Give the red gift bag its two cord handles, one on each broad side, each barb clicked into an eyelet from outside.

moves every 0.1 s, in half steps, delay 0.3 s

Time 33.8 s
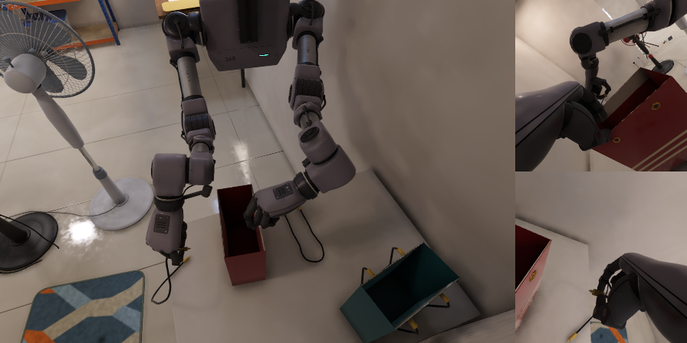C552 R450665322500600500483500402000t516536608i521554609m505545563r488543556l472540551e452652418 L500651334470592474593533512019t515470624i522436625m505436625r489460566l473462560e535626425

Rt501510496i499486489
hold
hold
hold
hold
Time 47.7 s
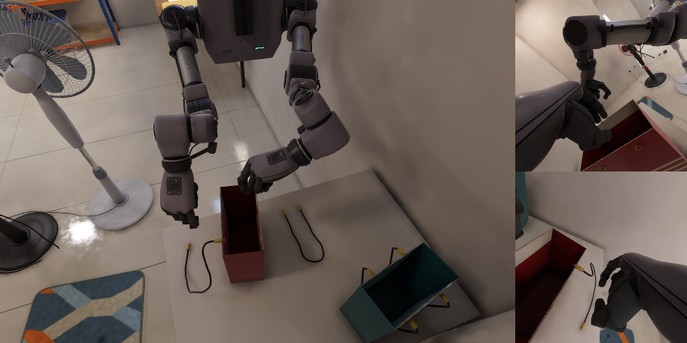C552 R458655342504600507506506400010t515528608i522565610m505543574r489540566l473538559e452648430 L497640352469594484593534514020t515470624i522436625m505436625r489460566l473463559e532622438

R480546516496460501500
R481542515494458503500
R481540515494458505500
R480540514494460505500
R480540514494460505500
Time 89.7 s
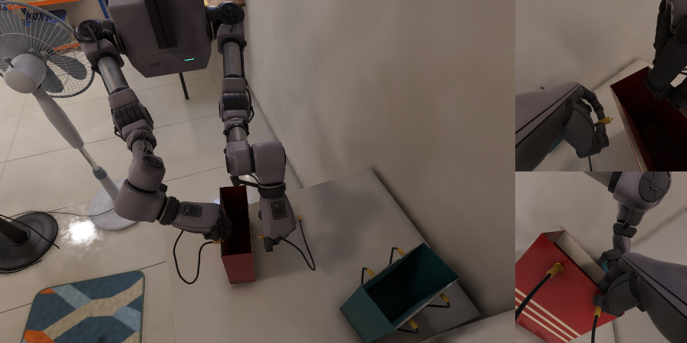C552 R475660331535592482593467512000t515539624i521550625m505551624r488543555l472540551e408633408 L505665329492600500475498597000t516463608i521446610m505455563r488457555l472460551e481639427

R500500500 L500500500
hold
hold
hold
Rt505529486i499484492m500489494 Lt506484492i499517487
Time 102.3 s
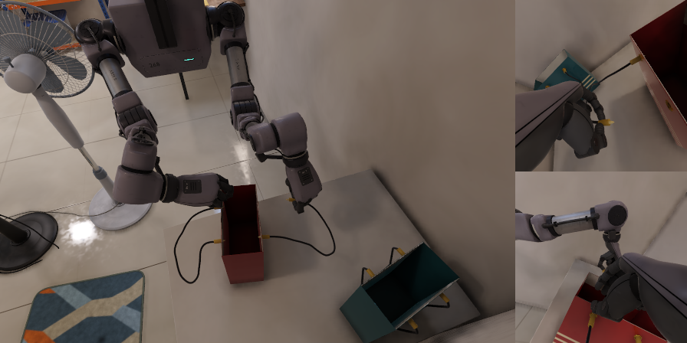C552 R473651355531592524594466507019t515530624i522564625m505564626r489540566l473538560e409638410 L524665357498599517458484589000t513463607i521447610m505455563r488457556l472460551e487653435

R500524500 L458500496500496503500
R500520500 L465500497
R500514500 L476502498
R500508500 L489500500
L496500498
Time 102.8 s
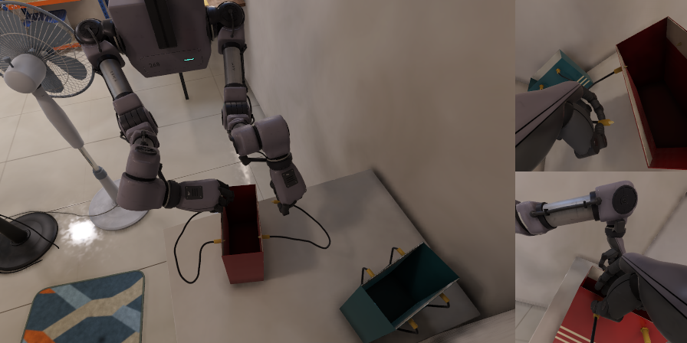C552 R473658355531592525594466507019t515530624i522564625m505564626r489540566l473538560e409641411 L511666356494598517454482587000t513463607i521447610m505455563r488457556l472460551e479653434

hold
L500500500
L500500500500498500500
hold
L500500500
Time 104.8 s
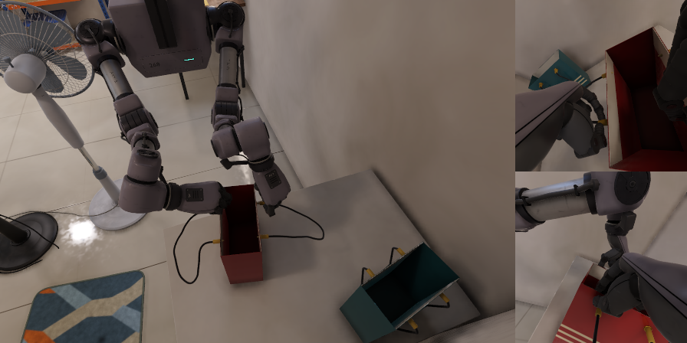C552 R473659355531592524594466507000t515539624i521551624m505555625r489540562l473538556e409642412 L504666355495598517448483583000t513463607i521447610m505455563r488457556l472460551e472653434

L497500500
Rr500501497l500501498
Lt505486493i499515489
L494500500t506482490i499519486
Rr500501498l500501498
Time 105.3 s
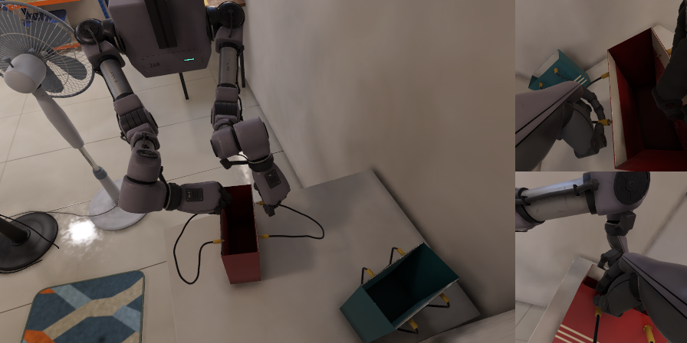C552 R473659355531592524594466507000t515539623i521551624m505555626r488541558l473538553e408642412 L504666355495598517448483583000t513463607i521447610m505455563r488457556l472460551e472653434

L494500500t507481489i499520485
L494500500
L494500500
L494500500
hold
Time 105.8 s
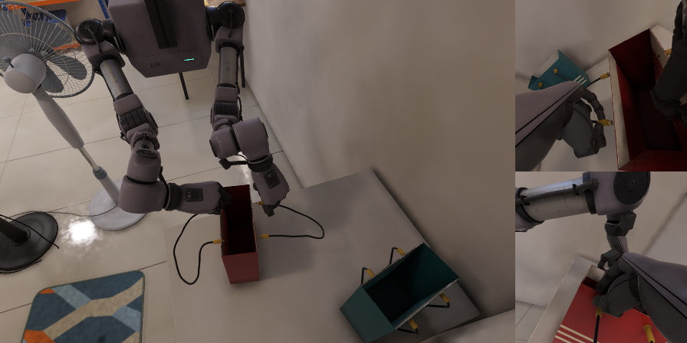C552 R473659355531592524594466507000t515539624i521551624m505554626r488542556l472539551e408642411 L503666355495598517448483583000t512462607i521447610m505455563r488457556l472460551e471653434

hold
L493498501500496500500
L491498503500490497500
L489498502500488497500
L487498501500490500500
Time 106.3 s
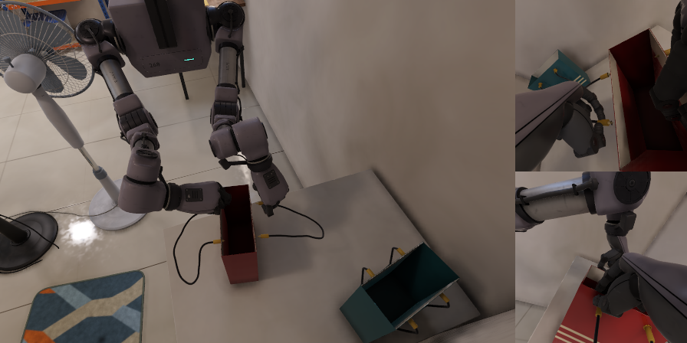C552 R473659355531592524594466507000t515538624i521551624m505554626r488542556l472539551e408642411 L503665355495598517445483582000t511461607i521447610m505455563r488457556l472460551e471653434

L487498501500492500500
Ri499488495r500501500l500501500 L487498501500494500500
L487500501500496500500
L487500501500496500500
hold
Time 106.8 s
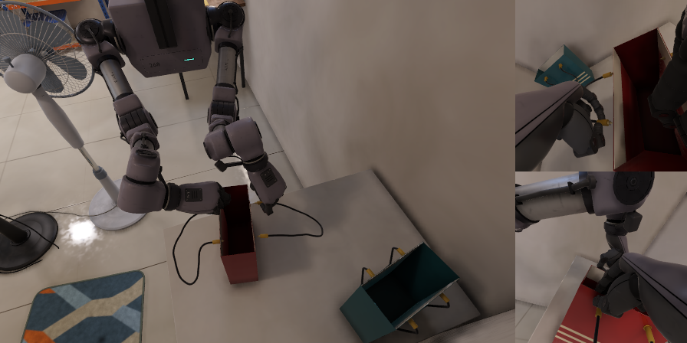C552 R472659355531592524594466507000t515537624i521550624m505553625r488543556l472540551e408642411 L501665356494598516439484577000t511461607i521447610m505455563r488457556l472460551e469652434

hold
hold
L489500500500500500500
L486500500500498500500
L484500501
hold
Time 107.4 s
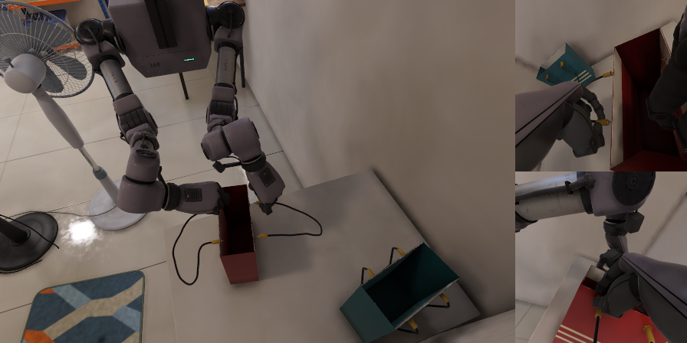C552 R472659354531592524594467507000t514537624i521549624m505553625r488543556l472540551e408642411 L501665356494598516437484576000t510461607i521447610m505455563r488457556l472460551e468652434

L490500501500500500500
hold
hold
L497500500t511483490
L506500500
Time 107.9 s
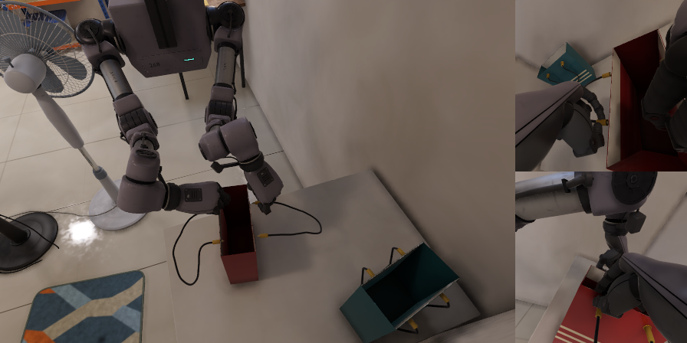C552 R472659354531592524594467507000t514537624i521549624m505553625r488543556l472540551e408642411 L500665356494599516435484575000t510460607i521447610m505455563r488457556l472460551e467652434

L510500502
L513498502
L513498502
L513498502
Ri499487493m500480487 L511498503t507480488i499520484
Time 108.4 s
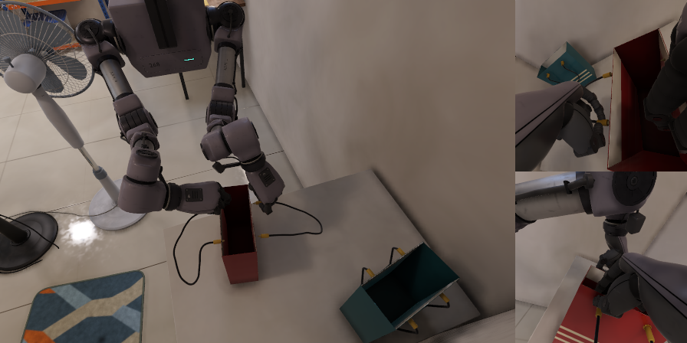C552 R473659355531592524594466507000t515538623i521550624m505554626r488543556l472540551e409642411 L501665356494598516436484575000t512462608i521447610m505455563r488457556l472460551e468652434

hold
hold
L506498500
hold
hold
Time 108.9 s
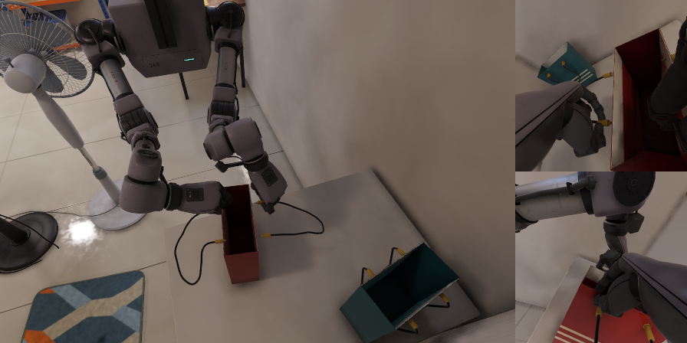C552 R473659355532592524594466507000t514539623i521551624m505555626r488543556l472540551e409642412 L502665356494598516436484575000t511462608i521447610m505455563r488457556l472460551e469653434

hold
R500500500500500500500 L500500500500500500500
hold
hold
hold
Rt505528487i499488494m500480488
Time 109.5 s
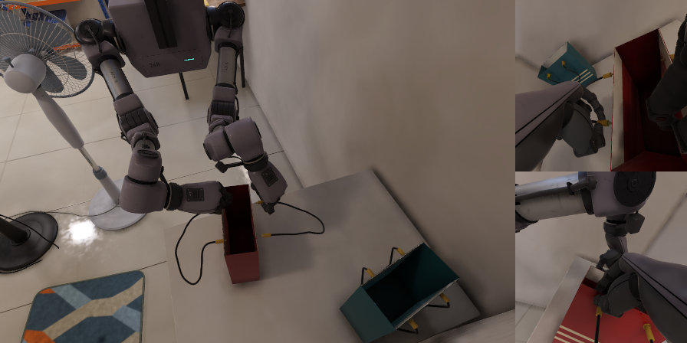C552 R474659355532592524593465507000t514539623i521551624m505555626r488543556l472540551e409642412 L502665356494598516436484575000t511461608i521447610m505455563r488457556l472460551e469652434

R499502501t502513495i500494497m500491495 L503498500t507486492i499515489m500500501r500501501l500500501
R497504500501500504500t500499500i500501500m500501500 L506498500t504502500i500497498m500501506r500502504l500501504
Lt502518503i502479501m500501509r500502508l500501505
Rt500499500 L504498502t502522503i502476501m500499507r500500507l501502506
Rt500499500i500500499m500501500 Lt503520502i502479501m500500506r500501505l500502505
Rt500498500i500501500m500502500 Lt503510500i501491500r500501503
Rt500494500i501506500m500507500r500499502l500499501 Lt502503499i500498500l500500501
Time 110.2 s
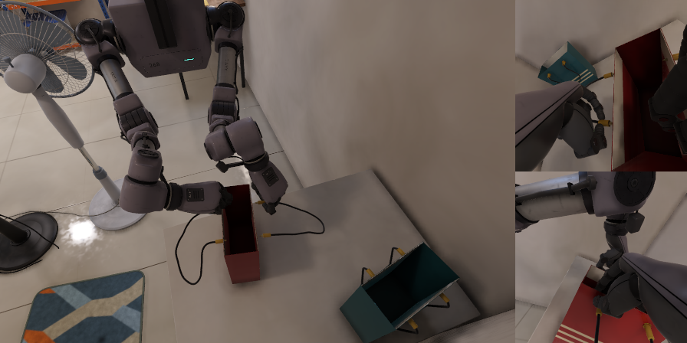C552 R473659355531592524594467507002t514537623i521554625m505556626r488543556l472540551e409641411 L503665356494599516436484575019t513476610i523430611m505456571r489459563l473461557e470652434

Rt500491500i501511500m500512500r500499505l500499504
Rt500489501i501513501m500513500r500499505l501497505
Rt501489501i501512501m500510500r500499505l501498506
Rt501489501i501511501m500509500r500499505
Rt500489500i501511500m500509500r500499504l500500503
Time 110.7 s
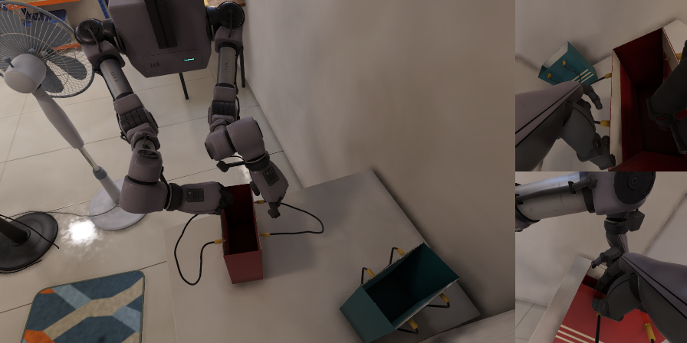C552 R473660355530592525594467507019t514530623i522562624m505565625r488542559l473539553e409641411 L503665356494598516436484575032t515486610i524422611m505456574r489460566l473462560e470652434

Rt500493500r500499503
hold
hold
hold
R499480499 L500484500
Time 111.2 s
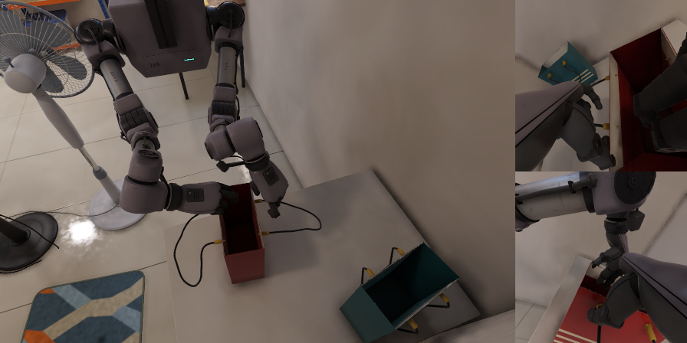C552 R473659355530592525594467507049t515515624i523579625m505579625r489540566l473537559e409641411 L503665356494598516436484575032t515486610i524422611m505456574r489460566l473462559e470652434

R497454497 L501460499
R481444482499502496500 L507436499497498500500
R459450468497504491500 L514424500496496498500
R439464456495506491500 L524424505490494495500
R429474448490510490500 L539430510483492494500
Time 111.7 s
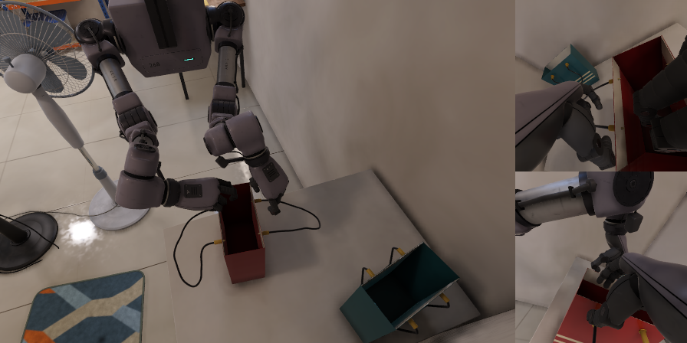C552 R471652353532592524594466507050t515514624i523579625m505580625r489540566l473537559e408638410 L504657356494599515436484575032t516486610i524422611m505456574r489460566l473462559e470649432

R439462456486510488500 L548434513480490494500
R466440472483510491500 L546444514482490492500
R486428485482510495500 L542452513482492492500
R497432494484508498500 L536458510485494492500
R503440500486508500500 L531462509486494494500
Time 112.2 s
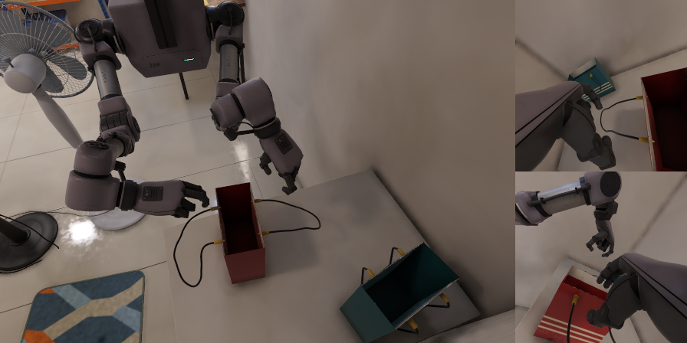C552 R457638341542590509591458503050t515514624i523579625m505580625r489540566l473537559e397638404 L515637358499600499429500570032t516486610i524422611m505456574r489460566l473462559e476645429

R503450500486508500500 L527468508487496495500
R503462500489506500500 L521474508490498498500
R503470500490504501500 L518478508493500498500
R500482500 L513486505496500498500
R500494500497502500500
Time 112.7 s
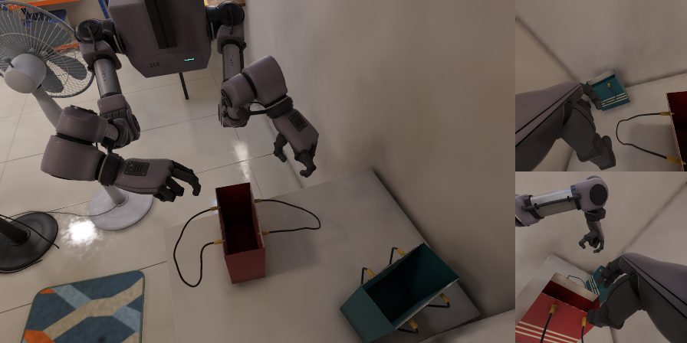C552 R457625340543590496590457502050t515514624i523579625m505580625r489540566l473537559e399635404 L522629360503599488427511567032t516486610i524422611m505456574r489460566l473462559e480644429

hold
hold
R500500500
hold
hold
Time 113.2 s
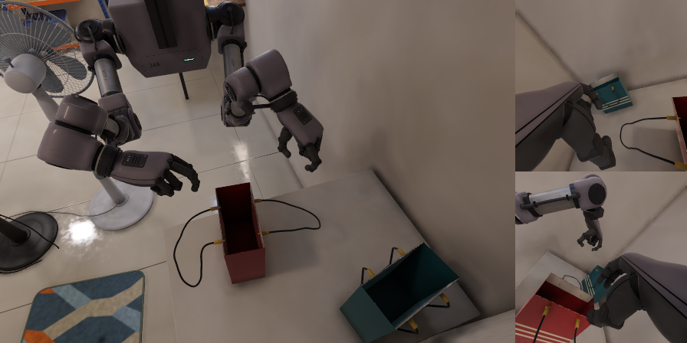C552 R457622340542590492591458502050t515514624i523579625m505580625r489540566l473537559e400635404 L524627360504599486427512567032t516486610i524422611m505456574r489460566l473462559e482644429

hold
hold
hold
hold
hold
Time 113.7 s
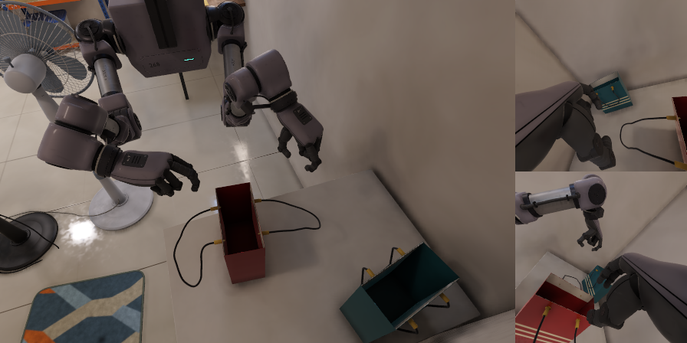C552 R457622340542590492591458502050t515514624i523579625m505580625r489540566l473537559e400635404 L524627360504599486427512567032t516486610i524422611m505456574r489460566l473462559e482644429

hold
hold
hold
hold
hold
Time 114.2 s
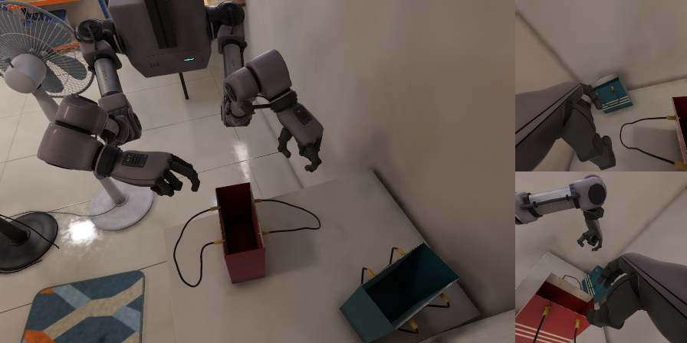C552 R457622340542590492591458502050t515514624i523579625m505580625r489540566l473537559e400635404 L524627360504599486427512567032t516486610i524422611m505456574r489460566l473462559e482644429

done
